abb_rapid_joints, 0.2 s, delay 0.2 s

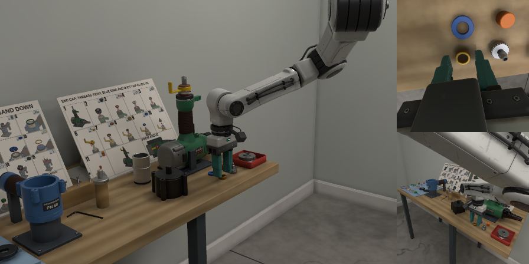R joints 46 66 -121 113 55 -74 65, 740 68 26, 0 0 -100, 23 -97 0, 40. Torso joints 487. Camera -342 912 555, 79 -55 -28, -58 -81 -3
MoveAbsJ [46.1,66.4,-120.7,112.7,55.0,-74.0,65.2], vmax, fine, tool0;
g_MoveTo 39.6;
Set_torso [487.2];

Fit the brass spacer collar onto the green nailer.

MoveAbsJ [45.7,65.4,-121.6,111.1,54.0,-72.7,64.9], vmax, fine, tool0;
